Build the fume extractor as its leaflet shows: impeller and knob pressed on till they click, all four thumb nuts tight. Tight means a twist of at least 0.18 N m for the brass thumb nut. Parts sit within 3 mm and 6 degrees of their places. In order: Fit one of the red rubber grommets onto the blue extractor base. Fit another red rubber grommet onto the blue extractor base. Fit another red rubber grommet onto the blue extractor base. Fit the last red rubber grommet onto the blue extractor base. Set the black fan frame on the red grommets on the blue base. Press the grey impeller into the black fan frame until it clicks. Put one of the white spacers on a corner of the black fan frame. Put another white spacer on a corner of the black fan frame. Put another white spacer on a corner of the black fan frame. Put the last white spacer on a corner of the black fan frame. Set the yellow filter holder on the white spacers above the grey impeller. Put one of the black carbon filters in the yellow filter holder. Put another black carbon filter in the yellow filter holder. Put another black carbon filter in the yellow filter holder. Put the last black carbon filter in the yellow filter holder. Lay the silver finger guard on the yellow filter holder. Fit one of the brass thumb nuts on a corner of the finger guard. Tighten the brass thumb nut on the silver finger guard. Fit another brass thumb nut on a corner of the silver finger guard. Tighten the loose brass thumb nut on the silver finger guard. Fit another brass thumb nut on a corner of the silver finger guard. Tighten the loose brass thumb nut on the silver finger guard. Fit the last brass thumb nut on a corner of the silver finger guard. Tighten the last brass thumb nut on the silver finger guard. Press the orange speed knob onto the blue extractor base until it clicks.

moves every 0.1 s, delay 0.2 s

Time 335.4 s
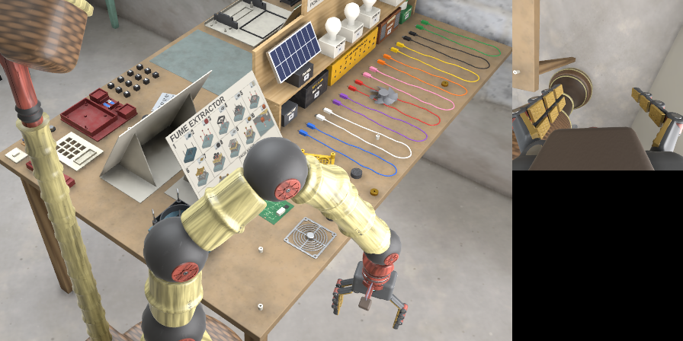C545 R570841471500600500594500465132e510690446

B500487524
B501484531
B501480537
B501476543
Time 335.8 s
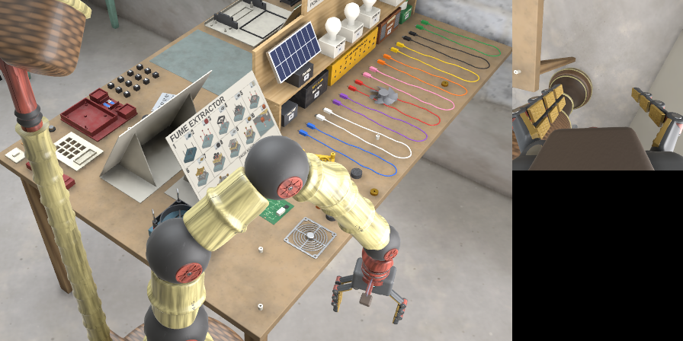C545 R571841475500600500595500469132e512690446

B501473549
B501470555
B502468560
B502465565
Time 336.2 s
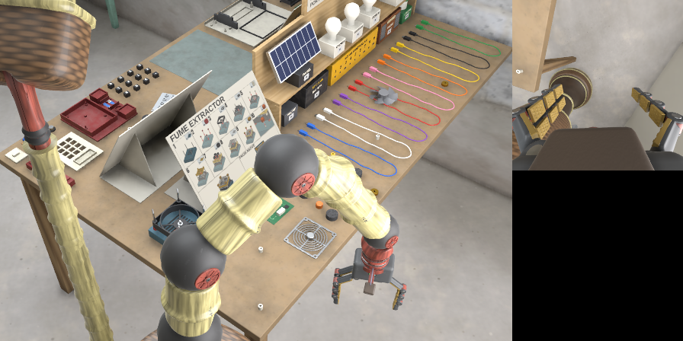C545 R571841482500600499598500480132e516690448

B502462569
B503460573
B503458576
B503457579
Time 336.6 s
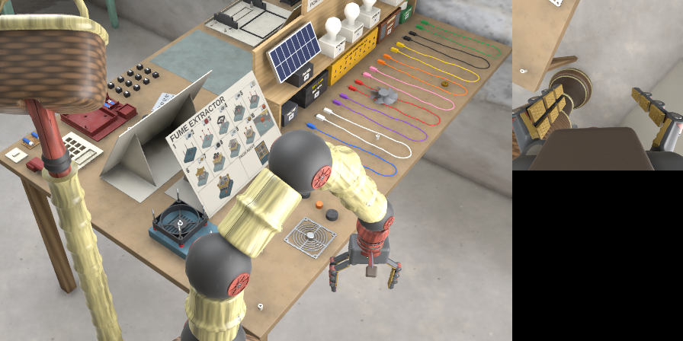C545 R570841496500600499600500501132e523690451

B503456581
B503455583
B504454584
B504453585
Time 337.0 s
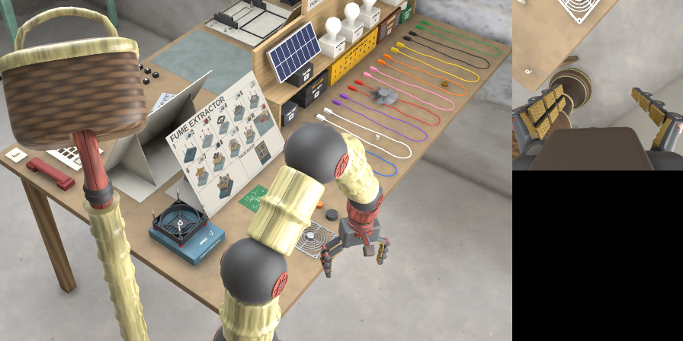C545 R565841511500600500597500525132e530690456

B503453585
B503454584
B504455583
B504455582
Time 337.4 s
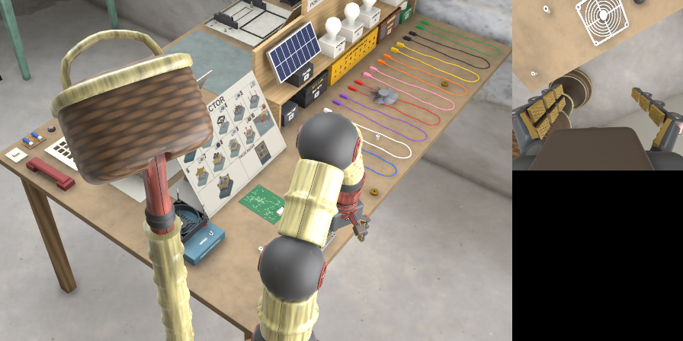C545 R556841526500600500588500548132e536690463

B503456580
B503458576
B503460573
B502462570
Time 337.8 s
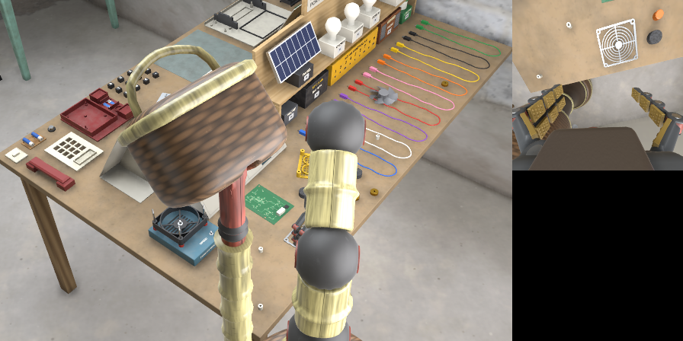C545 R545841536500600500575500566132e539690472

B502465565
B502467560
B502470555
B501473550
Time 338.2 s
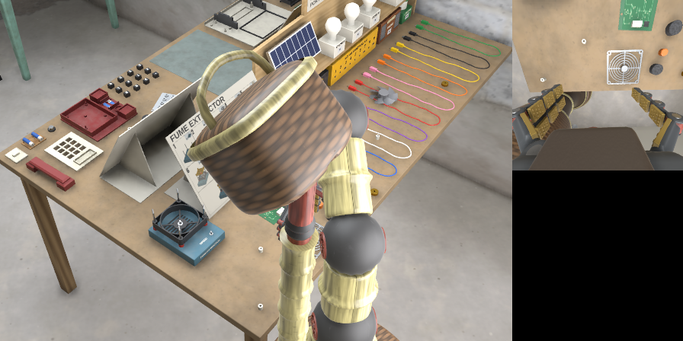C545 R533841543501600500559500581132e541690479

B501476544
B501479538
B500483532
B500486525
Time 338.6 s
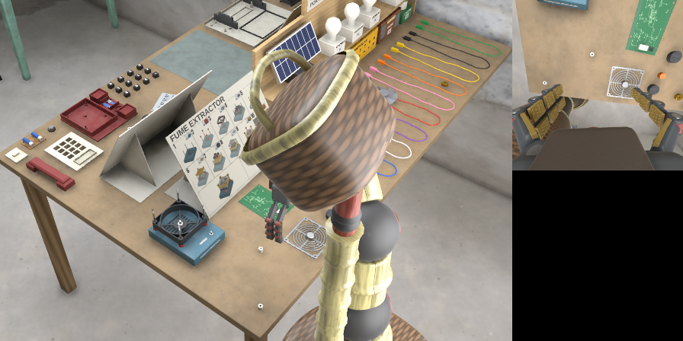C545 R521841547501600500544500590132e541690485

B500490518
B500494511
B500497505
B501495501
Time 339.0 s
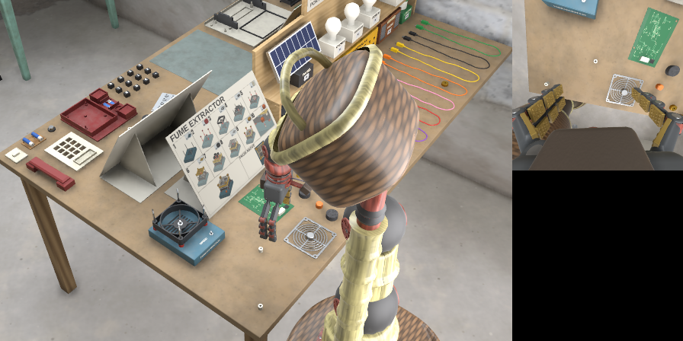C545 R517841548501600500537500593132e541690487

B502489500
B502480500
B503472500
B504464500
